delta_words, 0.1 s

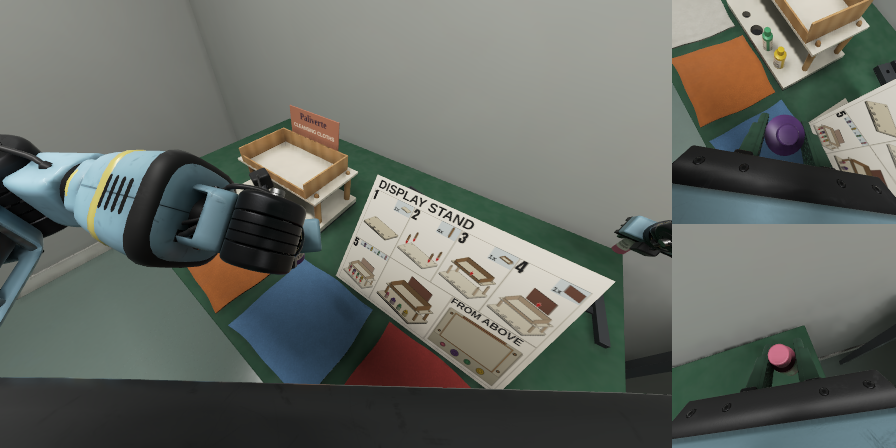R 792 469 372, 53 68 50, 69 0 -73, 27. L -86 343 265, -7 81 58, 99 1 12, 42. Base. Camera 1371, 0 74 67, 100 0 0

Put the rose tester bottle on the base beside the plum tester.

R left 19 up 27 near 25 tipaway 0 close 14 L right 0 close 14 B500500500
